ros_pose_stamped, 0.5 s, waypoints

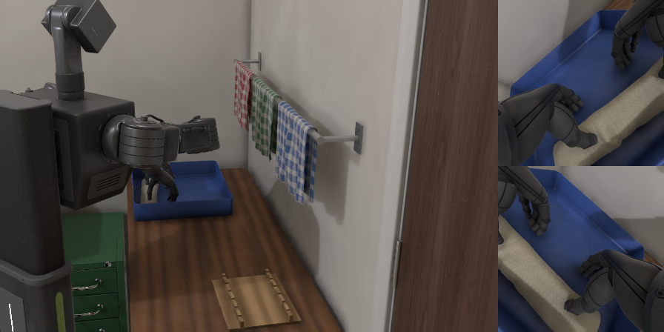R 473 140 33, -8 23 -97, 81 -56 -20, 53, tips 12 7 104, 18 72 106, 3 72 105, -11 72 102, -23 74 92. L 561 239 33, -24 5 -97, -65 73 20, 52, tips 12 -7 104, 18 -72 105, 3 -72 105, -11 -72 102, -23 -74 92. Base. Camera -823 -1154 781, 76 55 -33, 59 -81 2
right_pose: {position: {x: 0.4735, y: 0.1398, z: 0.0333}, orientation: {x: -0.882, y: -0.456, z: -0.016, w: 0.121}}
right_gripper: {position: 0.0526}
right_thumb: {thumb_x: 0.0123, thumb_y: 0.0066, thumb_z: 0.1045}
right_index: {index_x: 0.0180, index_y: 0.0719, index_z: 0.1056}
right_middle: {middle_x: 0.0033, middle_y: 0.0717, middle_z: 0.1053}
right_ring: {ring_x: -0.0107, ring_y: 0.0723, ring_z: 0.1023}
right_little: {little_x: -0.0230, little_y: 0.0737, little_z: 0.0918}
left_pose: {position: {x: 0.5608, y: 0.2387, z: 0.0331}, orientation: {x: 0.358, y: -0.926, z: -0.069, w: 0.103}}
left_gripper: {position: 0.0522}
left_thumb: {thumb_x: 0.0120, thumb_y: -0.0071, thumb_z: 0.1045}
left_index: {index_x: 0.0177, index_y: -0.0719, index_z: 0.1054}
left_middle: {middle_x: 0.0032, middle_y: -0.0719, middle_z: 0.1052}
left_ring: {ring_x: -0.0107, ring_y: -0.0725, ring_z: 0.1024}
left_little: {little_x: -0.0229, little_y: -0.0739, little_z: 0.0920}
base: {forward: 0.0000, left: 0.0000, turn_left: 0.000}

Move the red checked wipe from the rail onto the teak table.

right_pose: {position: {x: 0.4748, y: 0.1388, z: 0.0470}, orientation: {x: -0.881, y: -0.456, z: -0.019, w: 0.123}}
right_gripper: {position: 0.0528}
right_index: {index_x: 0.0179, index_y: 0.0721, index_z: 0.1055}
right_middle: {middle_x: 0.0033, middle_y: 0.0714, middle_z: 0.1054}
right_ring: {ring_x: -0.0106, ring_y: 0.0727, ring_z: 0.1023}
right_little: {little_x: -0.0230, little_y: 0.0730, little_z: 0.0918}
left_pose: {position: {x: 0.5618, y: 0.2379, z: 0.0468}, orientation: {x: 0.358, y: -0.926, z: -0.070, w: 0.103}}
left_gripper: {position: 0.0524}
left_thumb: {thumb_x: 0.0121, thumb_y: -0.0067, thumb_z: 0.1045}
left_index: {index_x: 0.0177, index_y: -0.0721, index_z: 0.1054}
left_middle: {middle_x: 0.0032, middle_y: -0.0721, middle_z: 0.1052}
left_ring: {ring_x: -0.0107, ring_y: -0.0727, ring_z: 0.1024}
left_little: {little_x: -0.0229, little_y: -0.0738, little_z: 0.0921}
base: {forward: -0.0001, left: 0.0000, turn_left: 0.000}
